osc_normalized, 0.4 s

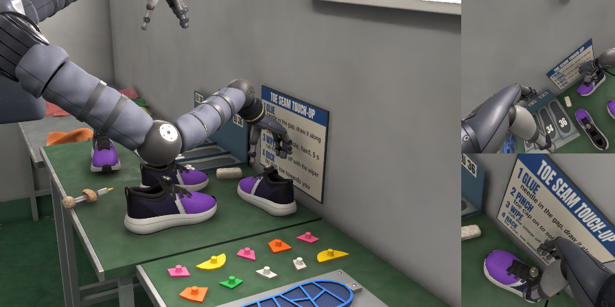R 684 -130 1001, 1 0 -100, 98 19 1, 82, tips 15 -2 124, 21 96 125, 4 95 126, -12 89 121, -28 94 107. L 487 114 1339, 0 0 -100, -100 0 0, 96, tips 15 12 123, 21 -106 124, 4 -106 125, -13 -107 122, -28 -104 102. Base. Camera 8 -1321 1504, 40 85 -34, 90 -43 0

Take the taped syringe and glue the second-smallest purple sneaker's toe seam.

[0.000, 0.000, 0.000, 0.000, 0.000, 0.000, -1.00, 0.000, -0.039, -0.006, 0.011, 0.042, -0.006, 0.009, 0.050, 0.001, 0.014, -0.222, -0.312, 0.034, -0.300, -0.298, 0.000, 0.000, 0.000, 0.000, 0.000, 0.000, -1.00, 0.000, 0.000, 0.000, 0.000, 0.000, 0.000, 0.000, 0.000, 0.000, 0.000, 0.000, 0.000, 0.000, 0.000, 0.000, 0.000, 0.000, 0.000]
